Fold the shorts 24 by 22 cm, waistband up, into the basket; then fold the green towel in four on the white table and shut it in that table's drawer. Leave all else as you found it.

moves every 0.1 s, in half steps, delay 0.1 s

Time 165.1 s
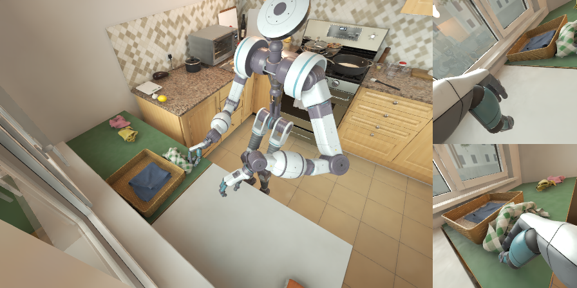C545 R448769468484571431403500523000t522544653i525566655m508555593e524736608 L511744399490599491592513537049t521477653i530407655m506407654e653715422

Rt500504500
Rt500505500i500496499
Rt500506500
Rt500505500i500498500
Rt501513496i502488496m500500498
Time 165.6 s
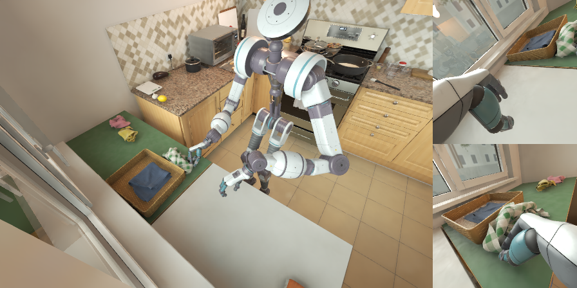C545 R448769468484571431403500523000t521546654i525566655m508555593e524736608 L511744399490599491592513537049t521477653i530407655m506407654e653715422

Rt502524491i504476490m500499496
Rt503533486i506468485
R498502499m500500496
Rt503532487m500500496
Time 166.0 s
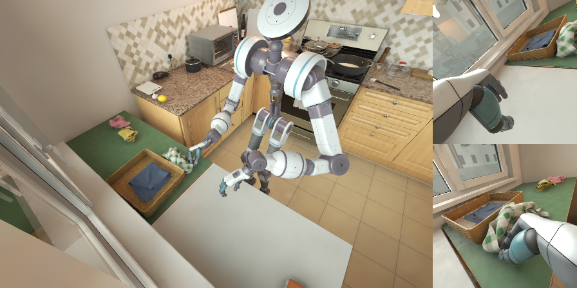C545 R448769468484571431403500523000t522547654i527564655m508554590e524736608 L511744399490599491592513537049t521477653i530407655m506407654e653715422

Rm500500496
Rm500500496
Rm500500496
R503498503m500500496
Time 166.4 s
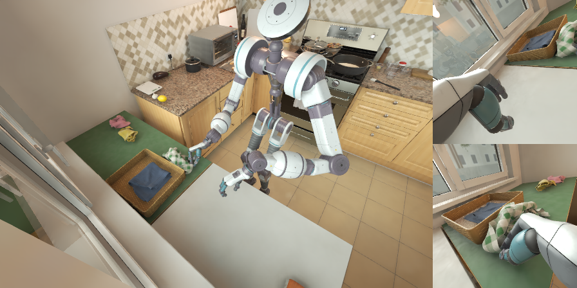C545 R448769468484571431403500523000t521548654i526564655m509554585e524736608 L511744399490599491592513537049t521477653i530407655m506407654e653715422

R507490504m500500496
R510482504t504529488i505472487m500501497
R511478502t503522492i504479491m500501497
R510480501t502517495i502485495m500501498e497498503
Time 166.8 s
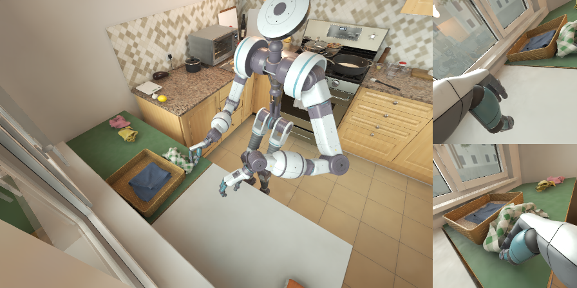C545 R449767469484571431403500523000t521548654i525564655m509554580e524736609 L511744399490599491592513537049t521477653i530407655m506407654e653715422

R510476498m500501499e496498502
R508474497e494500498
R510470495504498501500e491500495
R511466494507496501500e485500492
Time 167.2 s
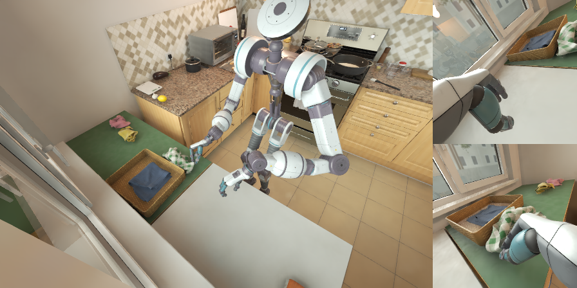C545 R451762469484571431403500523000t520548654i525565655m509556578e524736609 L511744399490599491592513537049t521477653i530407655m506407654e653715422

R511462491507496501500e482498490
R512462489507496501500e482500490
R511458488506496502500e482500487
R511456488506496502500
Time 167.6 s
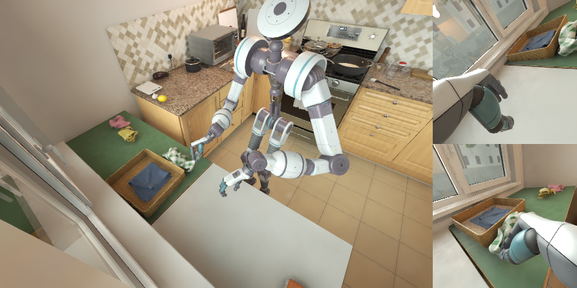C545 R454754467484574434402497520000t520548654i525565655m509556578e521736607 L511744399490599491592513537049t521477653i530407655m506407654e653715422

R512450486507494504500
R511462488
R505482494503498500500
hold
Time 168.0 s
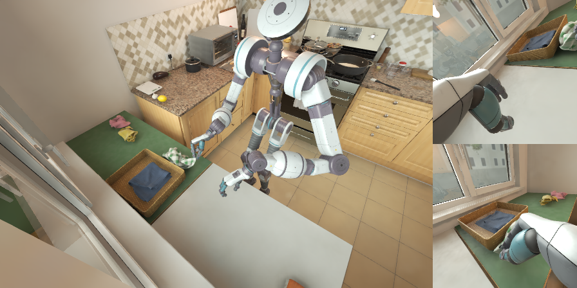C545 R456745465485576437402494517000t520548654i525565655m509556578e518736603 L511744399490599491592513537049t521477653i530407655m506407654e653715422

hold
hold
hold
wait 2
R500468500503496505500e482496500
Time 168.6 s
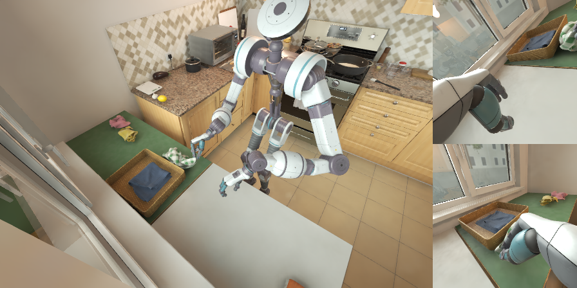C545 R457744465485577438402495517000t520548654i525565655m509556578e517736603 L511744399490599491592513537049t521477653i530407655m506407654e653715422

R502436501505494512500e467492498
R502422501507492514500t503518494i503482493
R502426501505492512500
R500426500505490512500t503516494i503484494e461490490
